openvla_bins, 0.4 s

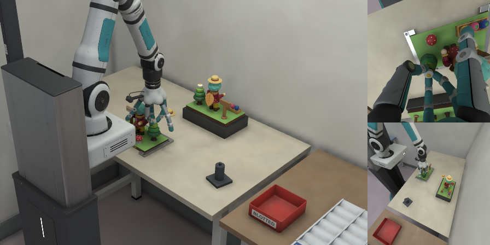R -118 -9 2101, -1 86 51, 41 -47 79, 15, tips 0 -15 145, 96 -31 142, 9 13 145, -10 13 146, -89 -29 145. Base. Camera 1176, 2 -86 -51

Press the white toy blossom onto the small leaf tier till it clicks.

128 125 127 128 128 128 29 128 120 131 128 128 128 132 133 131 124 134 131 128 128 128 128 128 128
